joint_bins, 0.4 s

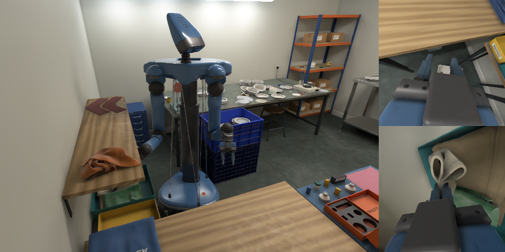R joints 0 4 104 -46 -84 152, 525 -372 828, 32 -71 -63, -25 58 -78, 9. L joints 17 -5 135 12 -82 -11, 510 305 940, 76 3 -64, 5 -100 0, 47. Torso joints 605. Base. Camera 1537 210 1676, -89 -12 -44, -12 99 -2

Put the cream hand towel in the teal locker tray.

125 123 130 146 123 127 13 128 128 128 128 128 128 127 128 128 128 128
